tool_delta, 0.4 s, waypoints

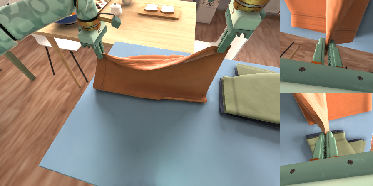R 259 261 359, 2 100 5, 24 -6 97, 3. L -156 349 433, 1 100 5, -25 5 -97, 9. Base. Head 0 55. Camera 474, 0 82 57, 100 0 0

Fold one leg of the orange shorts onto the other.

R498537534497500499497 L500483517503500500498
